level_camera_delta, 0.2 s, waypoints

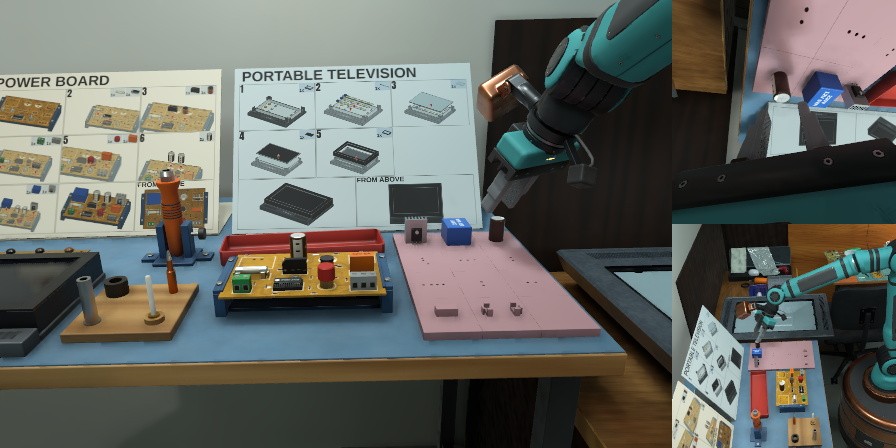R 241 220 724, -27 84 46, -87 0 -50, 34. Camera 283, -1 33 94, 100 2 0

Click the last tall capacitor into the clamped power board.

R499518500
